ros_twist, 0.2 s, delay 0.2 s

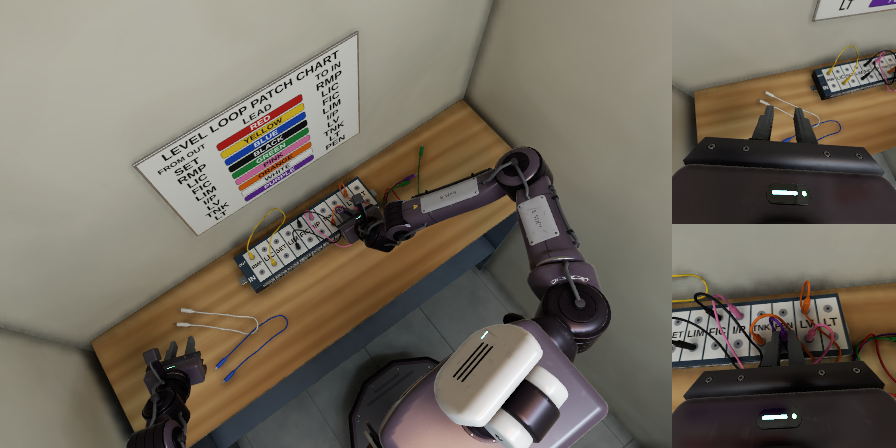R 599 -127 73, 72 0 -70, 0 -100 0, 10. L 497 385 236, 67 -24 -70, -34 -94 0, 29. Base. Camera 140 148 1319, 34 -17 -93, -57 -82 -5

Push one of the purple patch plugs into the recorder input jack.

right_twist: {linear: {x: -0.001, y: 0.000, z: -0.003}, angular: {x: 0.00, y: 0.00, z: 0.00}}
right_gripper: {position: 0.000}
left_twist: {linear: {x: 0.000, y: 0.000, z: 0.000}, angular: {x: 0.00, y: 0.00, z: 0.00}}
left_gripper: {position: 0.029}
cmd_vel: {linear: {x: 0.000, y: 0.000}, angular: {z: 0.00}}
